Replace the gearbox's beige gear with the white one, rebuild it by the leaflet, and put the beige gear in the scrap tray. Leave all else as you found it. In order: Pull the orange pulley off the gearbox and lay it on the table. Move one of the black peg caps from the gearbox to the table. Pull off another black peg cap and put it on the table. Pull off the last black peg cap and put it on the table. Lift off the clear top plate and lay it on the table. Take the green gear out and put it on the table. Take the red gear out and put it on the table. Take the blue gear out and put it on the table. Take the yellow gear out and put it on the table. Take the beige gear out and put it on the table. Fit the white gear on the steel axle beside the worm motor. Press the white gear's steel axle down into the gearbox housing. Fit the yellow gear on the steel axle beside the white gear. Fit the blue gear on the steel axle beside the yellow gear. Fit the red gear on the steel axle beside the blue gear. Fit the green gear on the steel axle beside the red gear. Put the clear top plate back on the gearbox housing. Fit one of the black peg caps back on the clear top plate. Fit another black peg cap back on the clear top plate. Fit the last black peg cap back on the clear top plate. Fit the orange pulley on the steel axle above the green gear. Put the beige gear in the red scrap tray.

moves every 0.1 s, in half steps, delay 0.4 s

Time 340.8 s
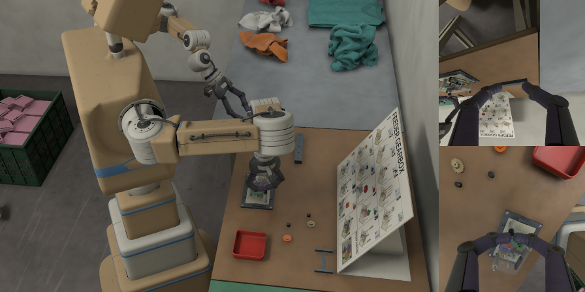C542 R515785514500600500402500481000t500492630i500508631e516688467 L501774597558576472543500590035t500526646i500475647e433713665

R497508499t500503498i500495497
R499508498t500502500i500497499
R499506498
R497510499t500504498i500493496
R497514499t500507496i500488493
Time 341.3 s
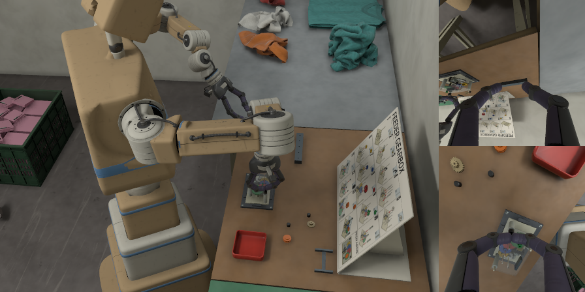C542 R515786514500600500402500481000t500492630i500506630e516689468 L501774597558576472543500590035t500526646i500475647e433713665

R497516497t500509495i500485491
R497516497
R497520497i500485493
Ri500486494
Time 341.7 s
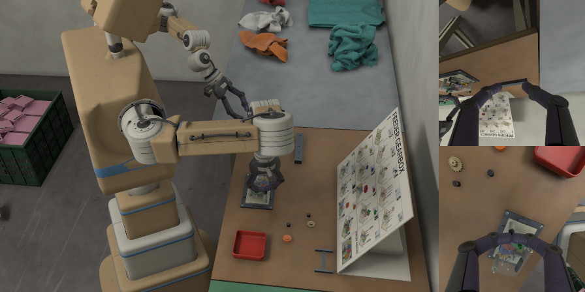C542 R515787514500600500402500481000t500493629i500506630e516690468 L501774597558576472543500590035t500526646i500475647e433713665

R499498498
hold
R499500498
hold
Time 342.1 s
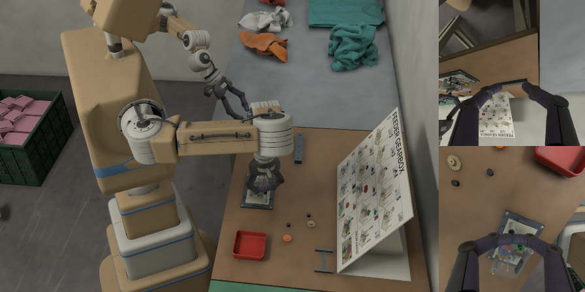C542 R515788514500600500402501481000t500494627i500506627e516690468 L501774597558576472543500590035t500526646i500475647e433713665

hold
hold
R498488494500502500500t500506496i500488493
R499474492500504500500t500501499i500496498
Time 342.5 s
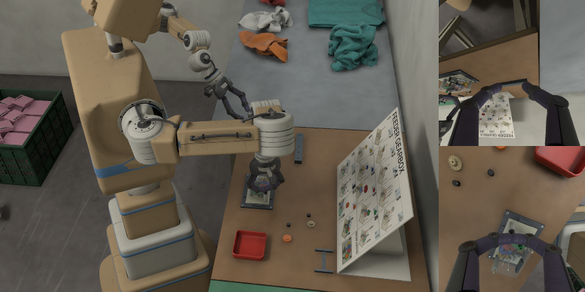C542 R515787514500600500402500481000t500494628i500505629e516690468 L501774597558576472543500590035t500526646i500475647e433713665

R507472483500506500500t500492501i500508501
R517484469500510500500t500490502i500512502
R530506450500518500500i500510501
R541522434500528500500
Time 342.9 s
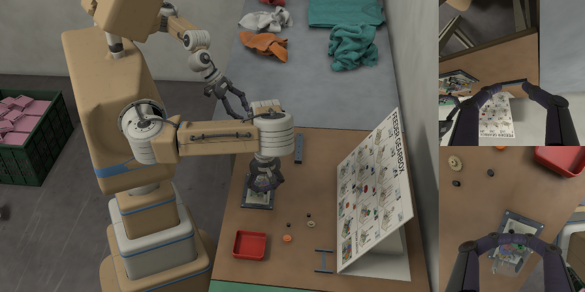C542 R515787514500600500402500482000t500494629i500505629e516690468 L501774597558576472543500590035t500526646i500475647e433713665

R549532425500532500500t500498500
R547534426500532500500i500501500
R537534439500526500500
R527532455499518498500
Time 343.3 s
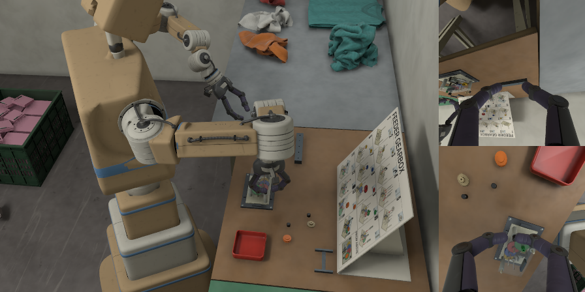C542 R518784508500600500401500489013t500485630i500514631e516688461 L501774597558576472543500590035t500526646i500475647e433713665

R513528477499510498500
R505522490499506498500
R499512498
hold
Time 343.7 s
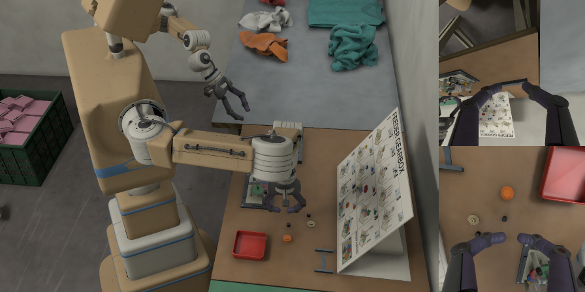C542 R528791494499600500401499511017t500483630i500516630e513693450 L501774597558576472543500590035t500526646i500475647e433713665

R498498501500500500500
hold
hold
hold
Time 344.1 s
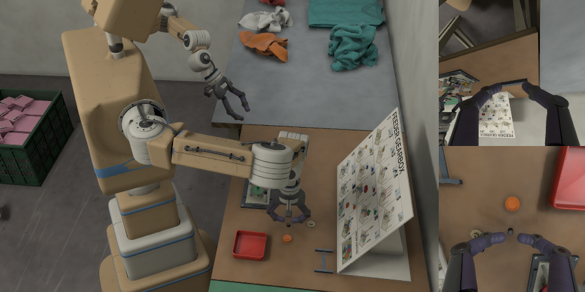C542 R530796491500600500401500516017t500483630i500516631e513696449 L501774597558576472543500590035t500526646i500475647e433713665

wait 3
R499506503
R499514503e506502517
R499516503e506508517
R500510500
hold
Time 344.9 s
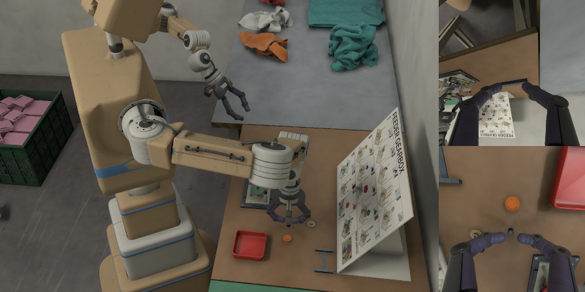C542 R530796491500600500401500516017t500483630i500516631e513696449 L501774597558576472543500590035t500526646i500475647e433713665

hold
hold
Rt500506500i500495500
hold
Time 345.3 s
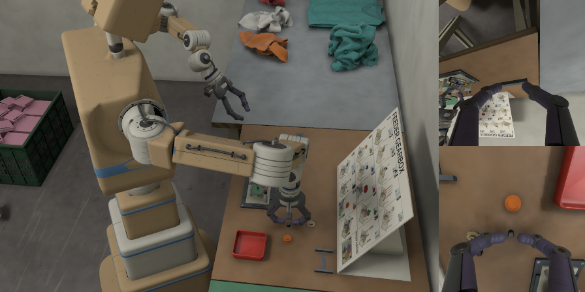C542 R530799491500600500401500516017t500483630i500516631e513697451 L501774597558576472543500590035t500526646i500475647e433713665

Ri500495500
Rt500504500i500495500
Ri500495500
Rt500499499i500499499
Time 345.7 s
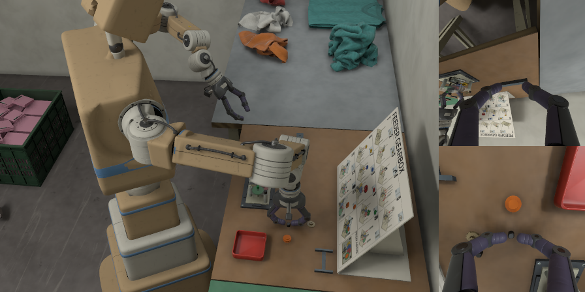C542 R530800491500600500401500516011t500486630i500514631e513697451 L501774597558576472543500590035t500526646i500475647e433713665

Rt500501498i500495497
Rt500504496i500492495
R498498501t500506496i500491494
hold
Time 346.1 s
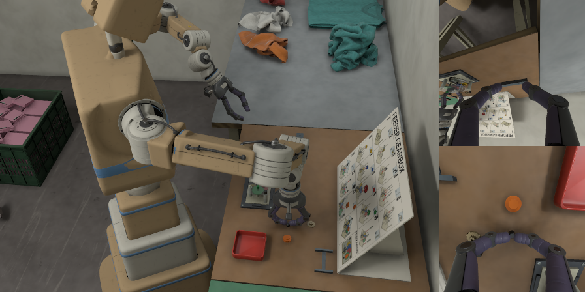C542 R530800491500600500401500516005t500489631i500511631e513697451 L501774597558576472543500590035t500526646i500475647e433713665

Rt500507496i500490494
hold
hold
R496476501500504500500
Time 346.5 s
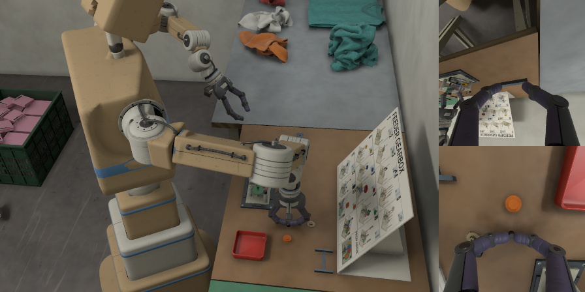C542 R530800491500600500401500516005t500488630i500510631e513697451 L501774597558576472543500590035t500526646i500475647e433713665

R495458504500508500500
R485448513500518500500
R471450528500530500500
R452456552500550500500
R435462572498568501500
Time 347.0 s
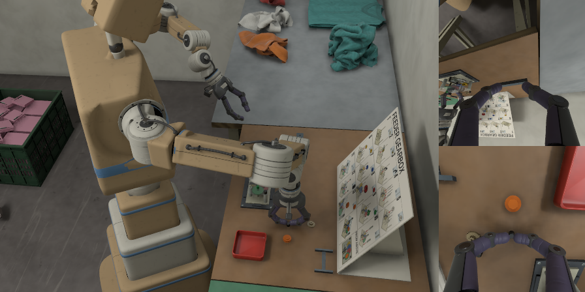C542 R530799491500600500401500517005t500488630i500510630e513697451 L501774597558576472543500590035t500526646i500475647e433713665

R424466582498582501500e517494570
R422466582501586502500e513476580 Le500502500
R429468574501578502500e508474577
R439472564501564502500e505474572
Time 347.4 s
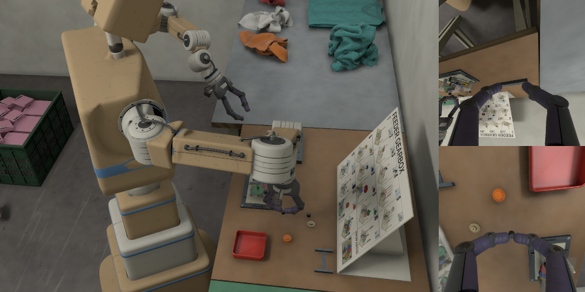C542 R527790495500600501405500531005t500488630i500510630e514693452 L501774597558576472543500590035t500526646i500475647e433713665

R451488550501546502500e500484563
R465502535500530500500e499494549
R479514519500518500500e501506529
R490518508501510502500
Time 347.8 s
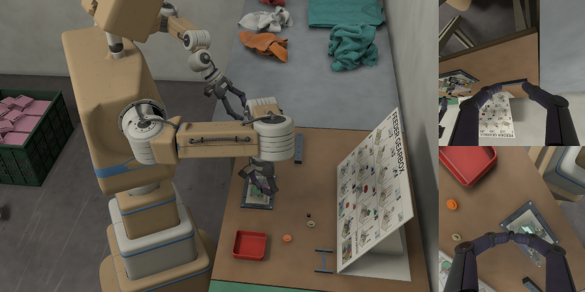C542 R512783512501600500436500577005t500488630i500510630e516689466 L501774597558576472543500590035t500526646i500475647e433713665

R497514499
R499504496502502499500
R499498498
hold
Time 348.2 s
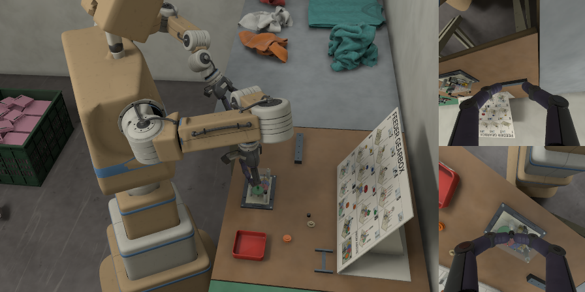C542 R503782522500600500462501593005t500488630i500510630e516687477 L501774597558576472543500590035t500526646i500475647e433713665

hold
hold
hold
hold
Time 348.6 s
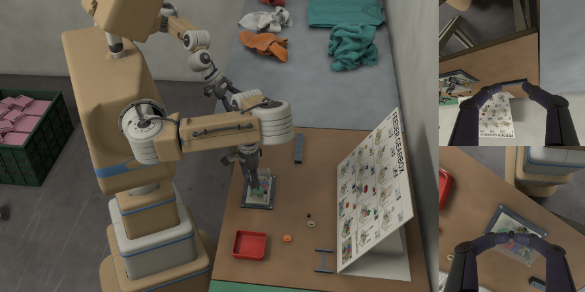C542 R503784522500600500464500593005t500488630i500510630e516689477 L501774597558576472543500590035t500526646i500475647e433713665

hold
R499500498
R499504496
R499506496
R499506498
R499504498
R499504498
hold
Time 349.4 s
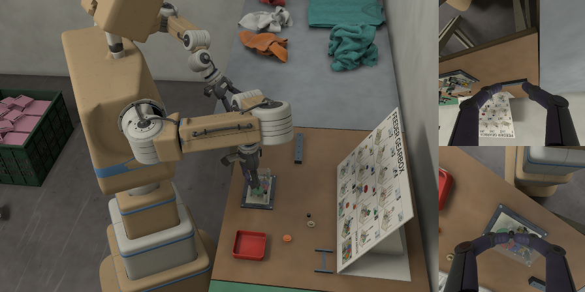C542 R503785522500600500464500593005t500488630i500510630e516689477 L501774597558576472543500590035t500526646i500475647e433713665

R497500499
hold
hold
hold
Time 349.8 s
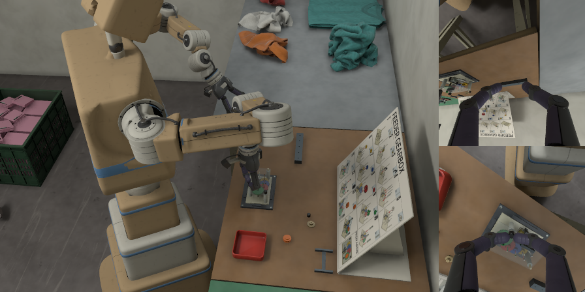C542 R503786522500600500464500593005t500488630i500510630e516690477 L501774597558576472543500590035t500526646i500475647e433713665

Rt500503498i500495497
Rt500501500i500499500
Rt500498500i500502500
Rt500496500i500504500
Rt500497500
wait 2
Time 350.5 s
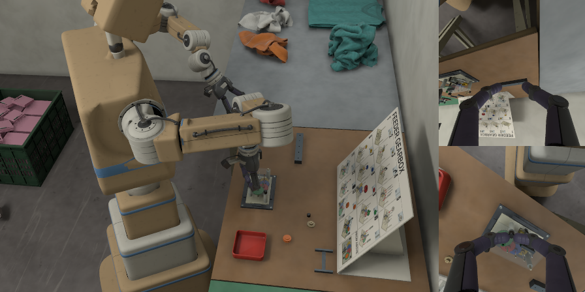C542 R503787522500600500464500593005t500488630i500510631e517690477 L501774597558576472543500590035t500526646i500475647e433713665

hold
hold
hold
R499496498
R497490499
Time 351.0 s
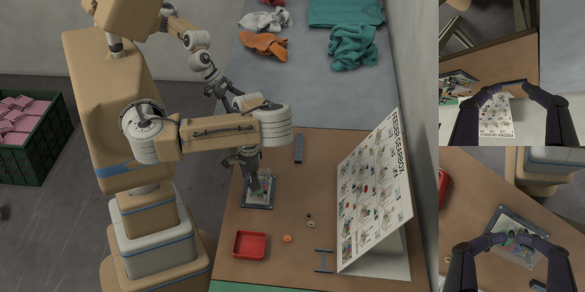C542 R503787522500600500464500593012t500485630i500514631e517690477 L501774597558576472543500590035t500526646i500475647e433713665

R497488499
R497490499
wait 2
Rt500506500i500495500
hold
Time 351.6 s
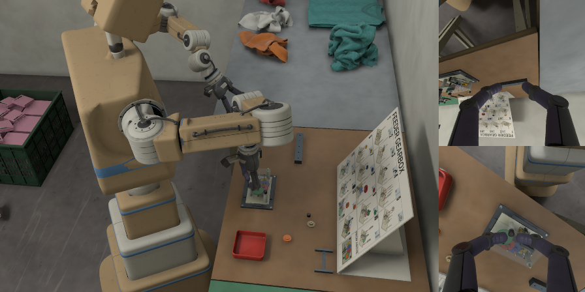C542 R503785522500600500464500593012t500485630i500514631e516690477 L501774597558576472543500590035t500526646i500475647e433713665

Rt500506500i500495500
Rt500504500i500495500
Rt500504500i500495500
R497500499t500500499i500498499
R497504499t500503497i500494496
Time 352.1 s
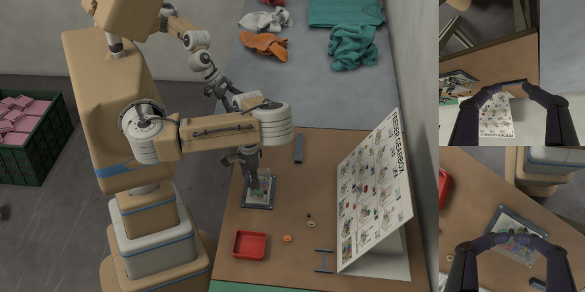C542 R503785522500600500464500593004t500490630i500511631e516689477 L501774597558576472543500590035t500526646i500475647e433713665

R499508498t500502498i500496497
R499508498i500497499
R497508499i500497499
R497510499t500504498i500493496
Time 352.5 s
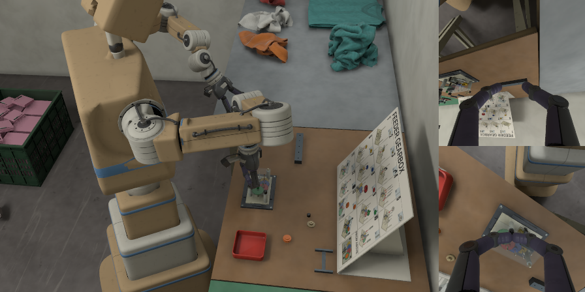C542 R503785522500600500464500593000t500493631i500507631e516690477 L501774597558576472543500590035t500526646i500475647e433713665

R497512499t500508496i500488493
R497514499t500509496i500486492
R497518499t500509496
R497520499
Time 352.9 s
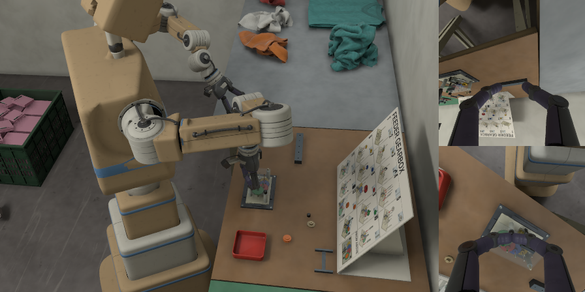C542 R503787522500600500464500593000t500493629i500506630e517691477 L501774597558576472543500590035t500526646i500475647e433713665

R499498498
hold
hold
hold
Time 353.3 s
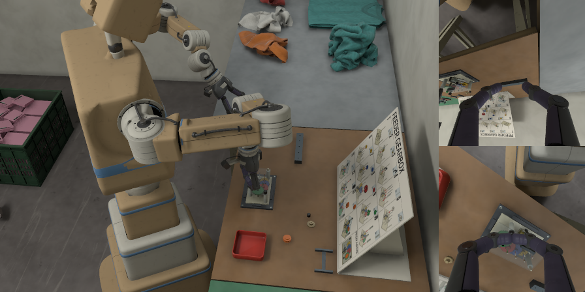C542 R503787522500600500464500593000t500494627i500506628e517691477 L501774597558576472543500590035t500526646i500475647e433713665

hold
hold
R499484496500496500500t500507496i500488493
R504470492500490500500t500501499i500495497
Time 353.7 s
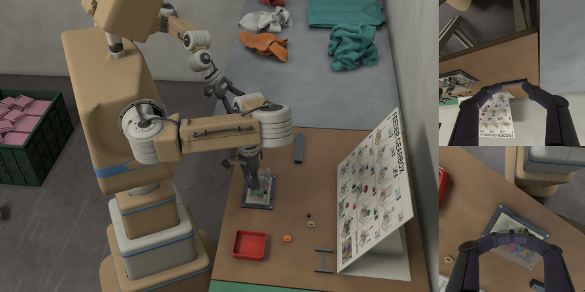C542 R504787522500600500464500593000t500494629i500506629e517691477 L501774597558576472543500590035t500526646i500475647e433713665

R521470487500484500500t500492501i500507500
R541484478500476500500t500489502i500511501
R569502465500458500500t500491501
R590516454500438500500
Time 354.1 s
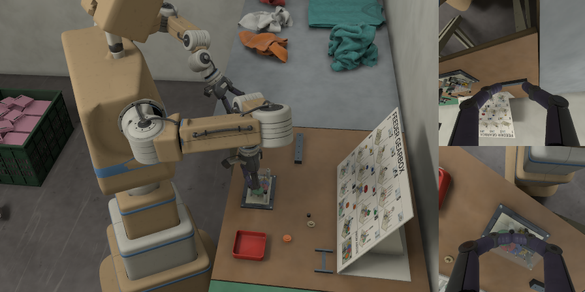C542 R504786521500600500463500593000t500494629i500506630e517690477 L501774597558576472543500590035t500526646i500475647e433713665

R604524445500424500500e498502463
R608526444499418498500e499502477
R604524445499420498500e501502489
R594520452499432498500e503514501
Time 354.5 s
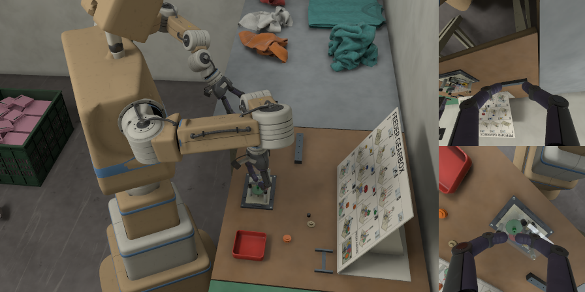C542 R512783517500600500447500585013t500484630i500514630e516687471 L501774597558576472543500590035t500526646i500475647e433713665

R575522461501448497500e501522504
R556524471501464497500e503526510
R530526484499476498500e501526515
R511526494499486498500e502526514
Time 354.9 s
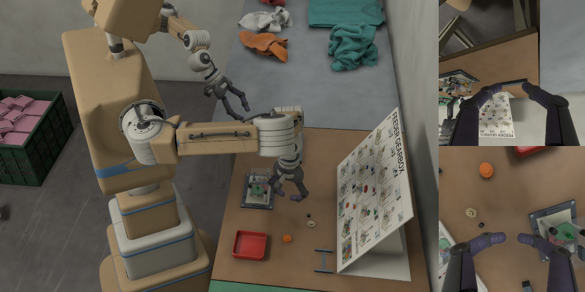C542 R533789506499600500411499546017t500483630i500516631e516688465 L501774597558576472543500590035t500526646i500475647e433713665

Re500514506
R497504499
hold
hold
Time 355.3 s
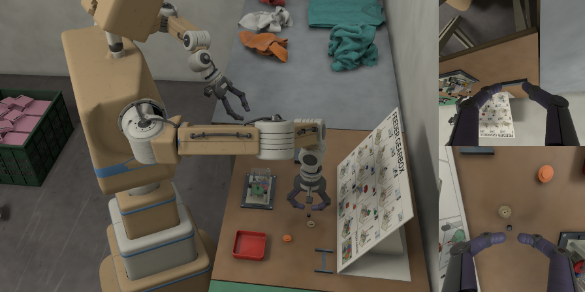C542 R546794500499600500402499518017t500483630i500516631e516692466 L501774597558576472543500590035t500526646i500475647e433713665

hold
hold
hold
hold
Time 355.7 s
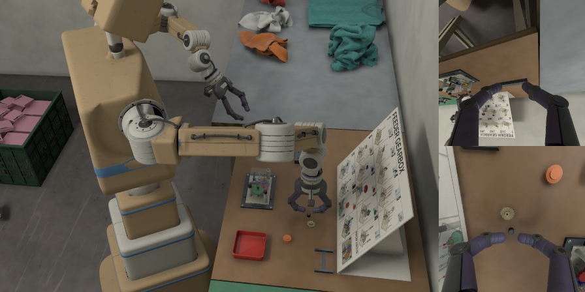C542 R546796500500600500401500516017t500483630i500516631e516694466 L501774597558576472543500590035t500526646i500475647e433713665

R498506501
R498514501
R498516501
R497510499
R497504499
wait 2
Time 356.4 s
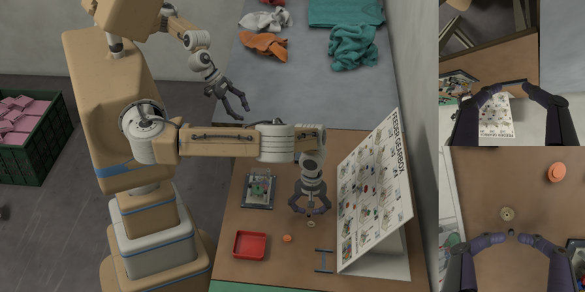C542 R547799500500600500401500516017t500483630i500516631e516695467 L501774597558576472543500590035t500526646i500475647e433713665

Rt500506500i500495500
hold
Rt500505500i500495500
Rt500503500i500495500
Rt500503500i500495500
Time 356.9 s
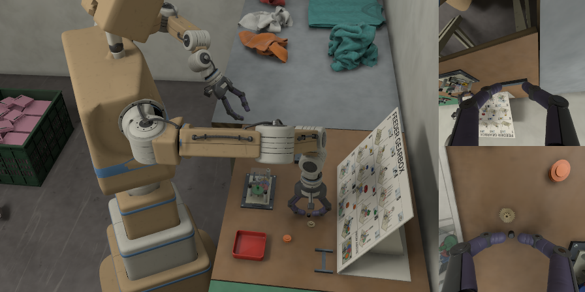C542 R547800500500600500401500516017t500483630i500516631e516696467 L501774597558576472543500590035t500526646i500475647e433713665

Rt500499499i500499499
Rt500501498i500496497
Rt500502497i500495496
Rt500504498i500494497
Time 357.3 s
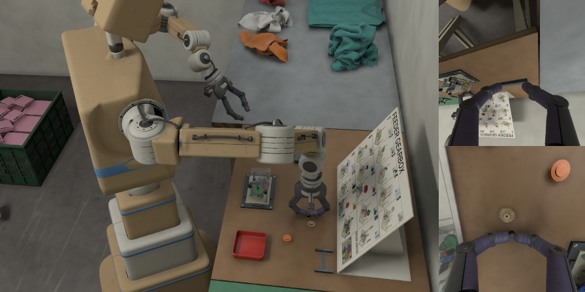C542 R547800500500600500401500516005t500489630i500511631e516696467 L501774597558576472543500590035t500526646i500475647e433713665

Rt500505498i500493497
Rt500505497i500493496
Rt500506497i500491496
Ri500490495
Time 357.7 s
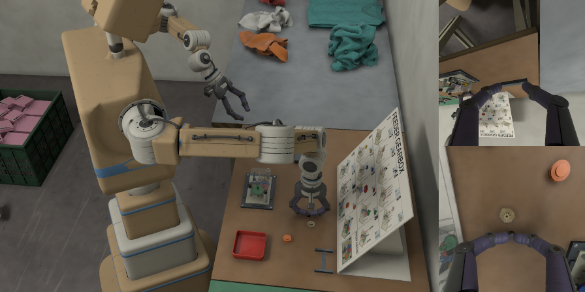C542 R547800500500600500401500516005t500488630i500510630e516696467 L501774597558576472543500590035t500526646i500475647e433713665

R498494501
R496476501t500507496i500489494
R493456504500504500500
R485448518500510500500
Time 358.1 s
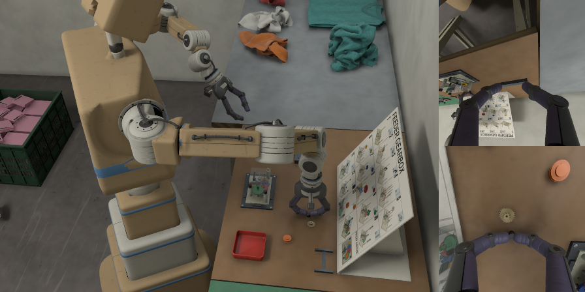C542 R547800500500600500401500516005t500488630i500510631e516696467 L501774597558576472543500590035t500526646i500475647e433713665

R470452537500516500500
R450458565500528500500
R434464589500540500500
R424466603498546501500
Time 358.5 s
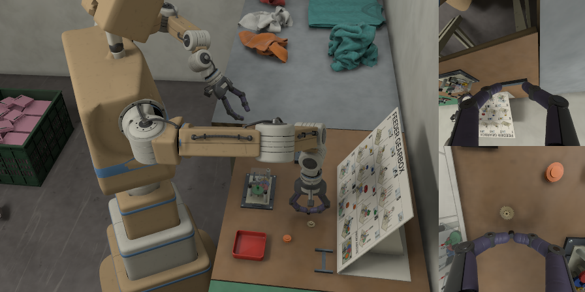C542 R546796500500600500401500517005t500488630i500510631e516694466 L501774597558576472543500590035t500526646i500475647e433713665

R421466606499550503500
R425468600501546502500e494490580
R435474584501538502500e491480575
R451484562500528500500e487486563
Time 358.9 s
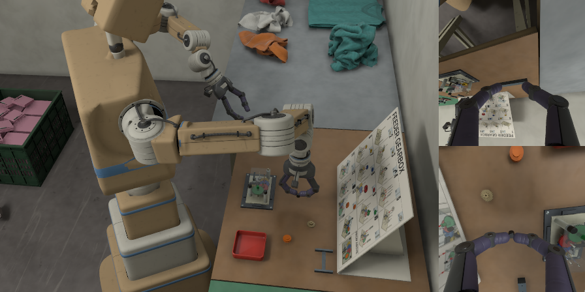C542 R539788510501600500405500531005t500488630i500510631e517690470 L501774597558576472543500590035t500526646i500475647e433713665

R464498543500518500500e492504545
R479514526500510500500e495516531
R490522509503506501500e498518513
R496516501
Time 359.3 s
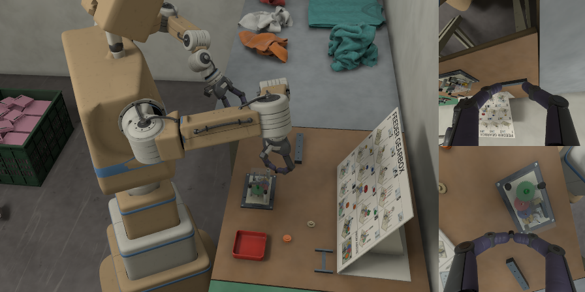C542 R523781533500600500422500562005t500488630i500510631e515688485 L501774597558576472543500590035t500526646i500475647e433713665

hold
hold
hold
hold
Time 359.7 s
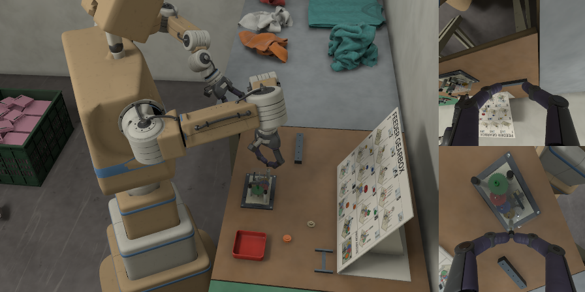C542 R518784540500600499428500569005t500488630i500510631e514690492 L501774597558576472543500590035t500526646i500475647e433713665

hold
hold
R499496496
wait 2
R499498496
hold
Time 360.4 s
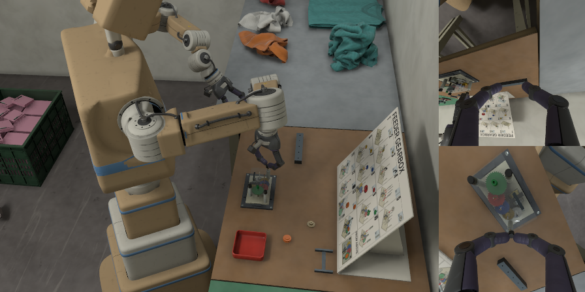C542 R518784540500600500428500570005t500488630i500510631e514690492 L501774597558576472543500590035t500526646i500475647e433713665

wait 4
R499500498
R501502497
R501506497
R499506498
R497506499
R497504499
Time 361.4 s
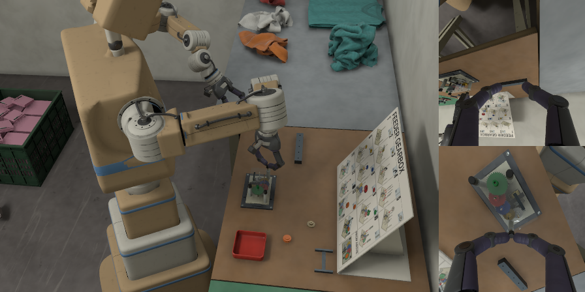C542 R518785539500600500428500570005t500488630i500510631e514690491 L501774597558576472543500590035t500526646i500475647e433713665

hold
R497500497
hold
hold
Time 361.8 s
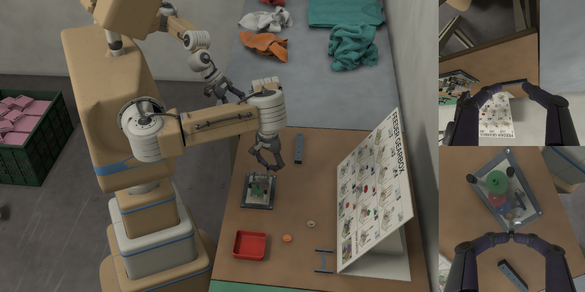C542 R519786539500600500428500570005t500488630i500510631e514691492 L501774597558576472543500590035t500526646i500475647e433713665

hold
Rt500504498i500495497
Rt500501500i500499500
R499498498t500498500i500502500
Rt500496500i500504500
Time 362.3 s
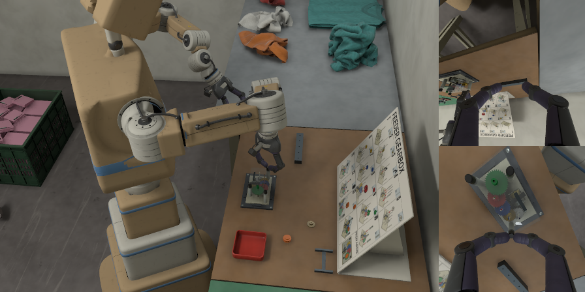C542 R519787539500600500428500570005t500488630i500510631e514692492 L501774597558576472543500590035t500526646i500475647e433713665

Ri500505500
Rt500498500
hold
Rt500501499
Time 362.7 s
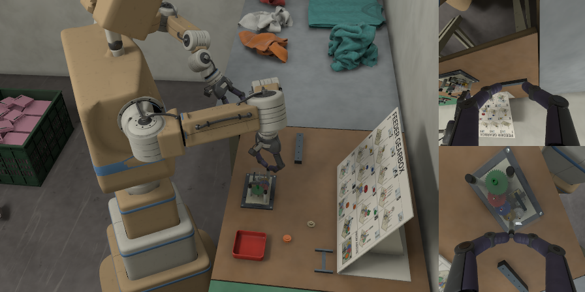C542 R519787539500600500428500570006t500487631i500510631e514692492 L501774597558576472543500590035t500526646i500475647e433713665

Ri500500499
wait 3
R497494497
R497490497
R499486496
hold
hold
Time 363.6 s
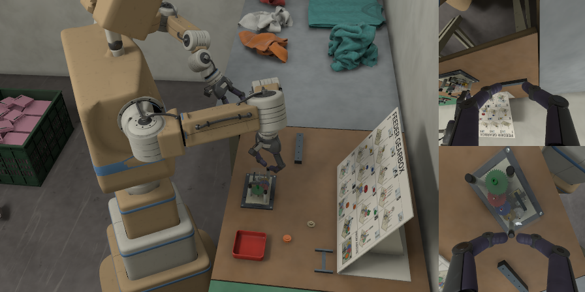C542 R519787539500600500428500570012t500485630i500514630e514692492 L501774597558576472543500590035t500526646i500475647e433713665

Ri500499500
Rt500504500i500495500
hold
Rt500504500i500495500
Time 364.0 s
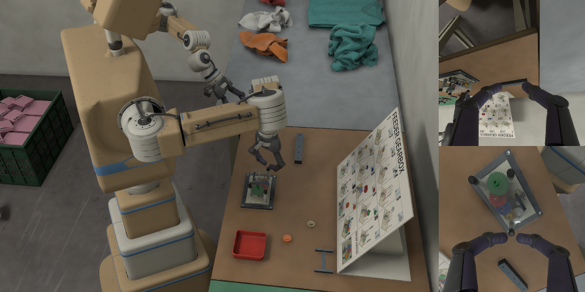C542 R519785539500600500428500570012t500485630i500514630e514691491 L501774597558576472543500590035t500526646i500475647e433713665

Rt500503500i500495500
Rt500503500i500495500
Rt500503500i500496500
R497500499t500504500i500497500
R497504499t500500499i500498499
